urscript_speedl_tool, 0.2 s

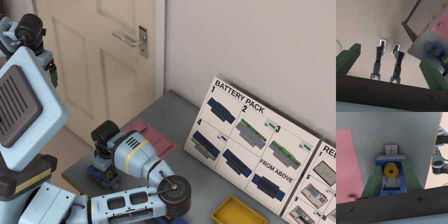R -170 1538 1147, 0 100 0, -49 0 -87, 36. L -404 1285 1350, 0 100 0, 91 0 -42, 110. Base. Camera 2437, 1 73 68, 100 -2 0

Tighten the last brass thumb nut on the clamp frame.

speedl(in_tool([0.002, 0.001, -0.004, 0.01, -0.01, -1.92]), a=5) # right
rq_move(172) # right
speedl(in_tool([0.000, 0.000, 0.000, 0.00, 0.00, 0.00]), a=5) # left
rq_move(0) # left
set_base([0.000, 0.000, 0.00])
